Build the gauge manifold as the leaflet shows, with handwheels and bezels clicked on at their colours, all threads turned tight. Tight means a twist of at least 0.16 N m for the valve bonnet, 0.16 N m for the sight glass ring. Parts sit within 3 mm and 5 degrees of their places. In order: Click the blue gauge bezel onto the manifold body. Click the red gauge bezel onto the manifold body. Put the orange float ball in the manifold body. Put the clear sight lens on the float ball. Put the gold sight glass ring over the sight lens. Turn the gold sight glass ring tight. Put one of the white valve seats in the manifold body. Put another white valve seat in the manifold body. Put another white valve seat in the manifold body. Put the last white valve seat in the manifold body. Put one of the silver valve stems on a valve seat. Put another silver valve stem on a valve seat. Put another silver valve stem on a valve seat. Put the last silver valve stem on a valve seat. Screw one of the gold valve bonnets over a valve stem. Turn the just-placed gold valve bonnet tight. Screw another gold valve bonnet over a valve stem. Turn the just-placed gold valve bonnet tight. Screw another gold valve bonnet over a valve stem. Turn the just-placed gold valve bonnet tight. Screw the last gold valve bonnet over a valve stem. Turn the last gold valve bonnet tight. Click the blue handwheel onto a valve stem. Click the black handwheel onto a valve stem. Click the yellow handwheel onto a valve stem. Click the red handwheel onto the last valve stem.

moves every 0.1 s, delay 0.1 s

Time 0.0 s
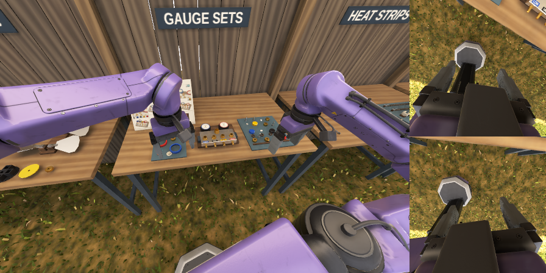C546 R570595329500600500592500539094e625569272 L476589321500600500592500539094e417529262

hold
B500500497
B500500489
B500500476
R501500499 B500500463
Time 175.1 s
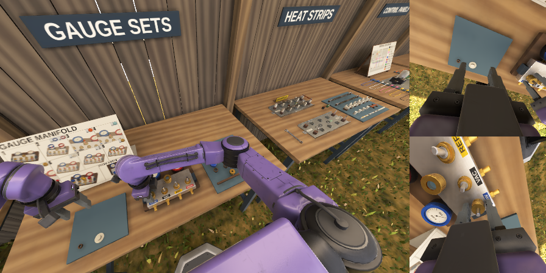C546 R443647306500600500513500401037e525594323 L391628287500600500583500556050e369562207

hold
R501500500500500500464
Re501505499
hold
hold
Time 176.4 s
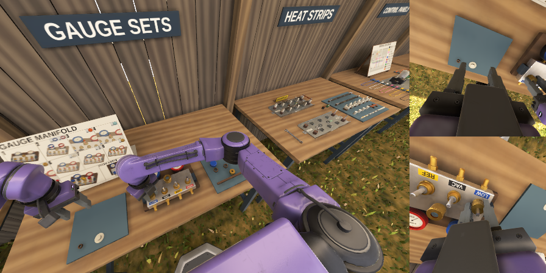C546 R443647306500600500430500428027e525587325 L391628287500600500583500556050e369562207

R500500500500565500500
R500500500500565500500e497485501
R500500500500566500500
R500500500500566500500e496483500
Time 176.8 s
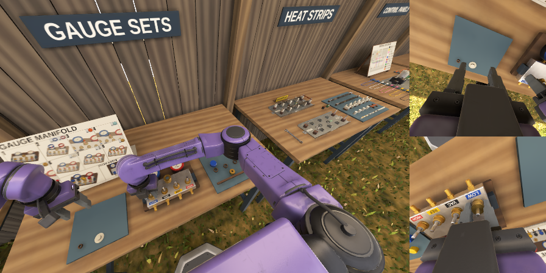C546 R443647306500600500400500499027e524581325 L391628287500600500583500556050e368562207

R500500500500565500500
R500500500500565500500e497483500
R500500500500565500500
R500500500500565500500e496483498
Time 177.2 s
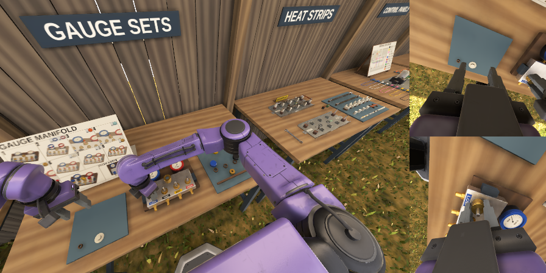C546 R443647306500600500429500571027e523575325 L391627287500600500583500556050e368562207

R500500500500565500500
R500500500500565500500e496483497
R500500500500565500500
R500500501500565500500e494482495
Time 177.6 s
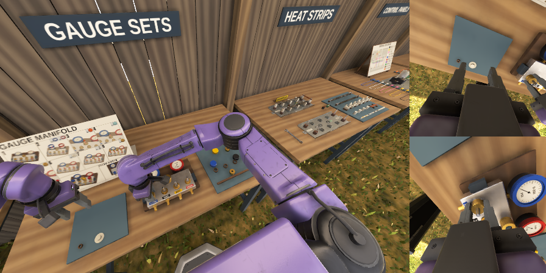C546 R443647306500600500501500600027e521568324 L391628287500600500583500556050e368562207

R500500501500565500500
R500500501500565500500e493481493
R500500501500565500500
R500500501500566500500e492481491
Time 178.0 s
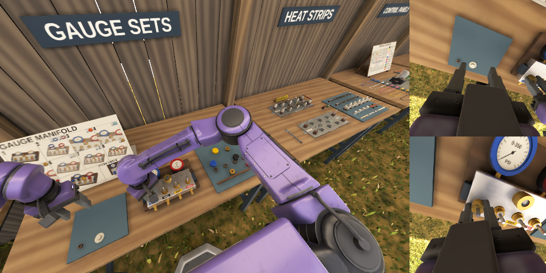C546 R443647306500600500571500570027e519561322 L391628287500600500583500556050e369562207

R500500501500566500500
R500500501500565500500e493481490
R500500501500562500500
R500500501500550500500
